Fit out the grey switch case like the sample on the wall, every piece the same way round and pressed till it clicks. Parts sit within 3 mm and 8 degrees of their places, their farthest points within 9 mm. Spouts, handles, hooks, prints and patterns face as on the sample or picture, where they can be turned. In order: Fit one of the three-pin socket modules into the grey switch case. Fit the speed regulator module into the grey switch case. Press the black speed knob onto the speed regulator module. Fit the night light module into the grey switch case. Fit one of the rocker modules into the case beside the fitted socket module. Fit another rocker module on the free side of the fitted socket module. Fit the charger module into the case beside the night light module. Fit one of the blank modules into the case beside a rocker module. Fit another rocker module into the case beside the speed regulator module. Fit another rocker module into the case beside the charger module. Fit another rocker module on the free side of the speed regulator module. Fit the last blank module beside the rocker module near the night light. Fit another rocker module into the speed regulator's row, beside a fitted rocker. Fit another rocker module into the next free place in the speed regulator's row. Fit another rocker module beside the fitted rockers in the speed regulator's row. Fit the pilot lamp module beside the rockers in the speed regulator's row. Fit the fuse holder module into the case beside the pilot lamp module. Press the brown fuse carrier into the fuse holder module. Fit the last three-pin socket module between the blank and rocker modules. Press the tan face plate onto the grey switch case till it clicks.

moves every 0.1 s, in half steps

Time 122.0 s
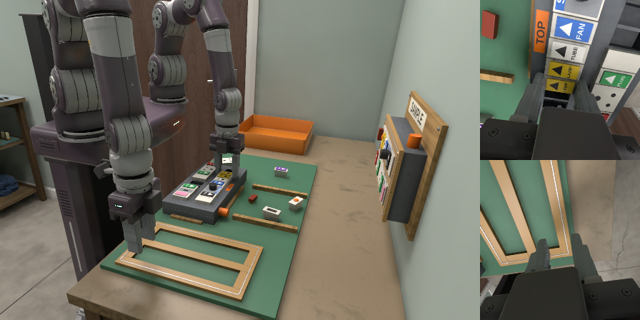C524 R455601375500600500467500406033e442478391 L494605463500600500406500533044e476484482

L498522502
L498520502
L498510502
L498500502
L498498502
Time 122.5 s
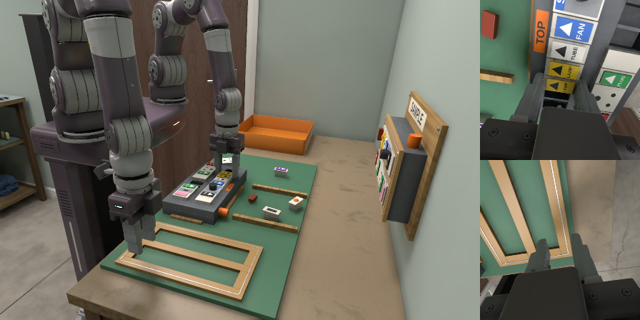C524 R456601375500600500467500406033e442478391 L494605463500600500406500533044e476484483

hold
hold
hold
L498498500500500500511
hold
hold
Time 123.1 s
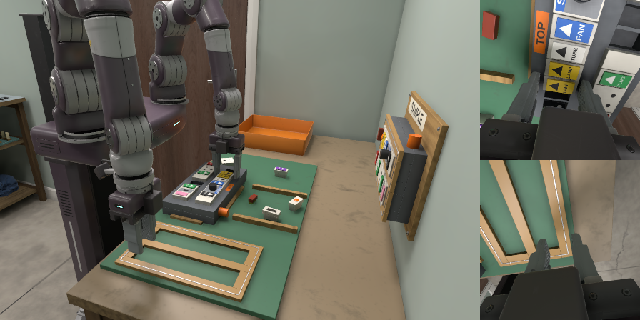C524 R456601375500600500467500406033e442478391 L494605463500600501406500533055e476484482

hold
L499496504
L499486504
L502474500
L511466496500492500500
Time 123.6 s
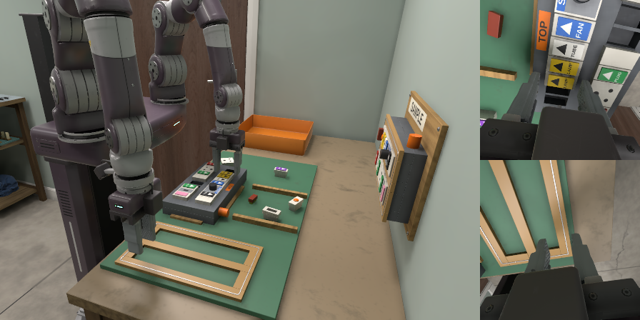C524 R456601375500600500467500406033e442478391 L494603463500600500406500533055e475482484

L524462488500482500500
L544474477500468500500
L566492464500454500500
L584500457500442500500
L591500452500436498500
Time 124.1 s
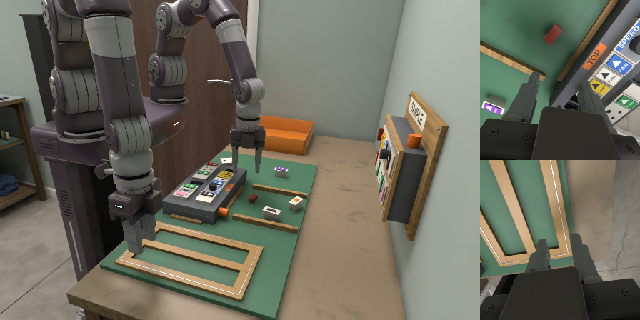C524 R456601375500600500467500406033e442478391 L510597454499600501400499493055e480483482

L593500450498432498500
L593500450498432498500
L593502452498434498500
L591508452500436498500
L580516458500444498500
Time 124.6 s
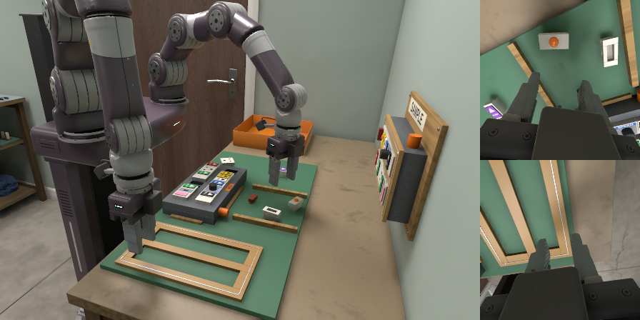C524 R456601375500600500467500406033e442478391 L533598441499600501419500441055e493497475

L564522468498454498500
L540518480499470496500
L520510491498486498500
L507504497498496498500
hold
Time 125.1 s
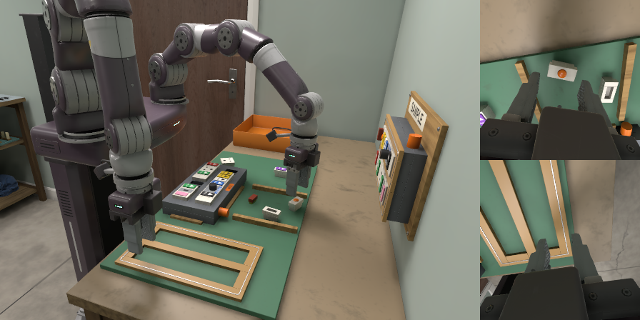C524 R456601375500600500467500406033e442478391 L543602436500600500436500423055e498507472

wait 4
L499498504
hold
hold
hold
L498502502
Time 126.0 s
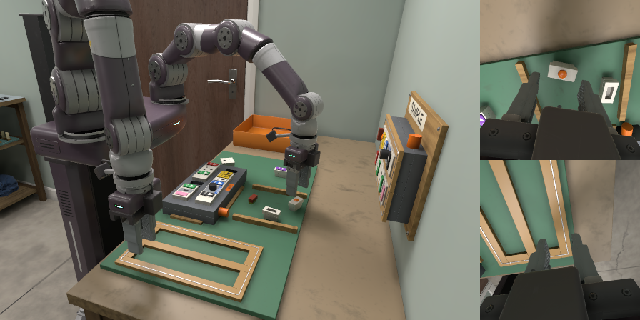C524 R456601375500600500467500406033e442478391 L543602436500600500435500424055e498507472

L496508501500502500500
L496518499
L496526499500502500500
L498530502
L499528504
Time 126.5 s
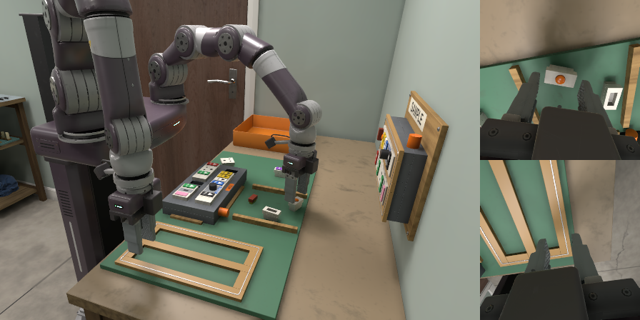C524 R456601375500600500467500406033e442478391 L542608435500600501434500425055e499511471

L497520504
L498512502498502500460
L500504502498502500460
L500500502500500500460
L500498502500498500490
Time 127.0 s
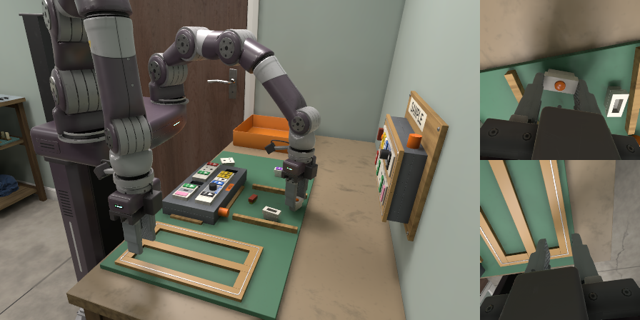C524 R456601375500600500467500406033e442478391 L542611435500600500434500425044e500513471

L498496502500500500490
L498486502500500500490
L498470502
L497440506500502500500
L488418510500508500500
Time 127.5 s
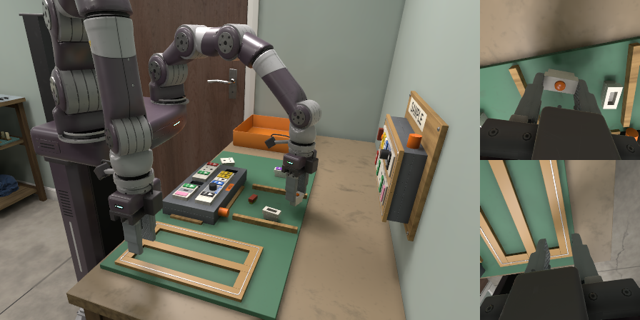C524 R456601375500600500467500406033e442478391 L542604435500600500434500425044e498508472

L470424524500522500500
L447446538500536500500
L425470553500552502500
L409488565502564502500
L401496573502572502500
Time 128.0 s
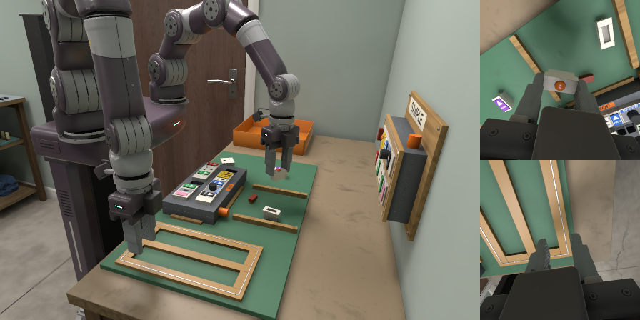C524 R456601375500600500467500406033e442478391 L530593444501600499414500450044e488489480

L397498575502574502500
L397500575502572502500
L400504571502570502500
L411512563502562502500
L429518552502550502500
